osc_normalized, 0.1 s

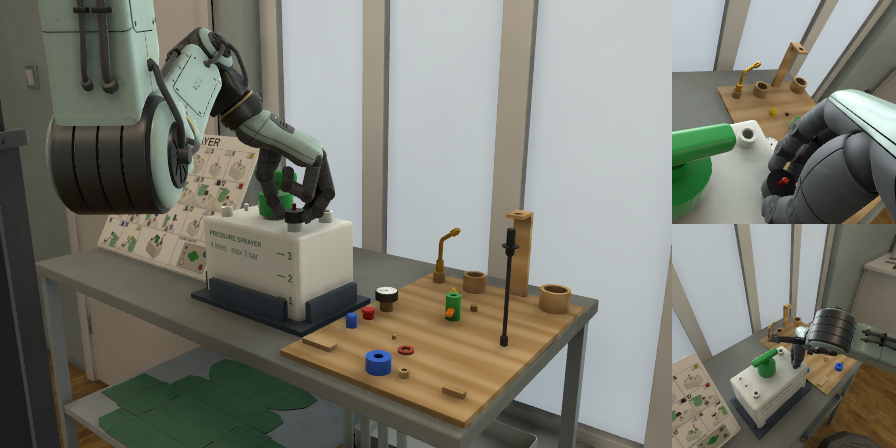R 170 428 185, -2 18 -98, 100 7 -1, 23, tips 19 32 148, 31 74 150, 7 75 149, -13 51 69. Base. Camera 301 -458 385, -7 97 -24, 100 7 -1

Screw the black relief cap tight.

[-0.001, -0.002, 0.006, -0.006, -0.003, -0.198, 0.85, 0.000, 0.000, 0.000, 0.000, 0.000, 0.000, 0.000, 0.000, 0.000, 0.000, 0.000, 0.000, 0.000, 0.000, 0.000]
